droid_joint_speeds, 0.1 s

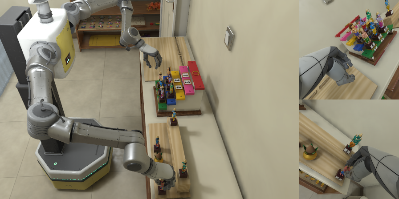R joints 47 86 -59 78 99 -39 -6, 649 -654 87, 0 0 -100, 99 11 0, 8, tips 16 38 134, 25 63 135, 7 61 136, -11 57 131. L joints 76 63 -99 132 14 -59 97, 590 122 101, 20 -6 -98, -93 31 -21, 27, tips 15 -29 134, 25 -72 135, 6 -73 135, -11 -73 131. Torso joints 672. Base. Camera 605 -1189 1045, -2 73 -68, 100 4 1

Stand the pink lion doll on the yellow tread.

[0.00, 0.00, 0.00, 0.00, 0.00, 0.00, 0.00, 1.00, 0.000, 0.000, 0.000, -0.010, -0.017, 0.007, 0.001, -0.015, -0.001, 0.000, -0.010, 0.001, 0.00, 0.00, 0.00, 0.00, 0.00, 0.00, 0.00, 0.74, 0.000, 0.000, 0.000, 0.000, 0.000, 0.000, 0.000, 0.000, 0.000, 0.000, 0.000, 0.000, 0.000, 0.000, 0.000, 0.00]
